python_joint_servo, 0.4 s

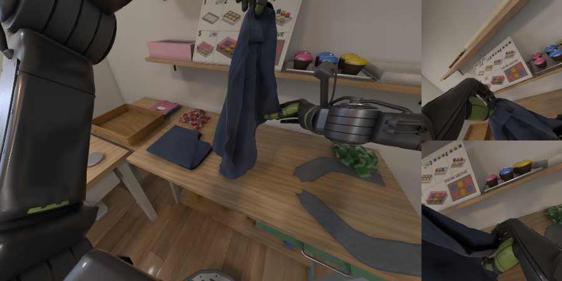R joints -56 144 64 114 44 -45 155, 558 -21 1178, 38 76 -52, 90 -44 1, 41, tips 15 17 125, 21 73 126, 4 72 125, -12 73 122, -28 73 109. L joints 136 14 -80 76 66 -106 67, 502 70 1429, 41 13 -90, -86 -27 -43, 0, tips 14 -47 123, 21 -63 125, 4 -62 125, -13 -57 122, -28 -59 110. Torso joints 429. Base. Head 20 40. Camera 103 29 1407, 72 26 -65, 34 -94 0
right.servo_j([-0.969, 2.513, 1.121, 1.995, 0.774, -0.784, 2.701])
right.gripper.move(0.041)
right.move_thumb(0.015, 0.017, 0.125)
right.move_index(0.021, 0.073, 0.126)
right.move_middle(0.004, 0.072, 0.125)
right.move_ring(-0.012, 0.073, 0.122)
right.move_little(-0.028, 0.073, 0.109)
left.servo_j([2.379, 0.243, -1.392, 1.328, 1.156, -1.850, 1.178])
left.gripper.move(0.000)
left.move_thumb(0.014, -0.047, 0.123)
left.move_index(0.021, -0.063, 0.125)
left.move_middle(0.004, -0.062, 0.125)
left.move_ring(-0.013, -0.057, 0.122)
left.move_little(-0.028, -0.059, 0.110)
torso.move(0.429)
base.move(0.000, 0.000, 0.000)
head.move(0.351, 0.700)

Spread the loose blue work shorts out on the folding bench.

right.gripper.move(0.024)
right.move_thumb(0.015, 0.026, 0.125)
right.move_index(0.021, 0.063, 0.126)
right.move_middle(0.004, 0.064, 0.125)
right.move_ring(-0.012, 0.064, 0.122)
right.move_little(-0.028, 0.064, 0.109)
left.servo_j([2.381, 0.242, -1.392, 1.326, 1.156, -1.851, 1.177])
left.move_thumb(0.019, -0.075, 0.107)
left.move_index(0.020, -0.045, 0.119)
left.move_middle(0.005, -0.054, 0.122)
left.move_ring(-0.013, -0.058, 0.122)
left.move_little(-0.028, -0.060, 0.110)
